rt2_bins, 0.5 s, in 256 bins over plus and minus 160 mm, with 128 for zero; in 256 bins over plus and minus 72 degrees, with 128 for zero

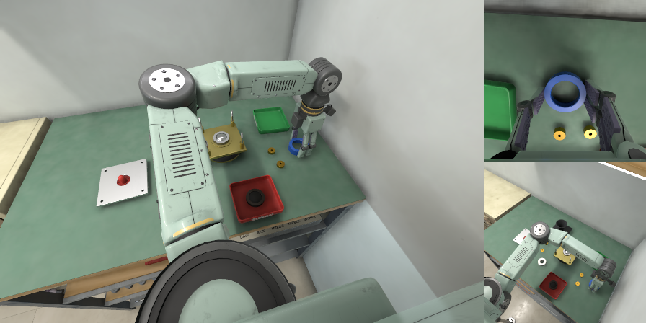R 625 -332 23, 1 0 -100, -100 -5 -1, 66. Base. Head -15 52. Camera 228 -20 519, 60 -16 -79, -26 -96 0

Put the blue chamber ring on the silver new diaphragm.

0 129 133 157 128 128 128 130 128 128 128 128 128
